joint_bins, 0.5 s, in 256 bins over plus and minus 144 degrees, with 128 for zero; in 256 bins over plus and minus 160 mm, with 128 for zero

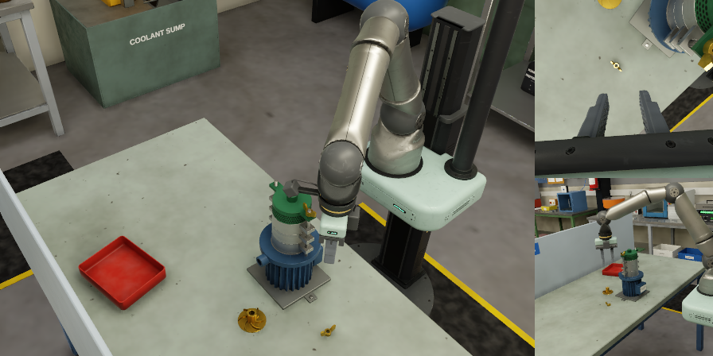R joints -8 25 22 88 -10 68 83, 531 220 258, 0 0 -100, -78 -63 0, 36. Torso joints 461. Base. Camera 1121 710 1117, -49 -57 -66, -76 65 1

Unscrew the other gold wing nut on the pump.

130 119 122 129 133 135 146 84 128 128 128 128
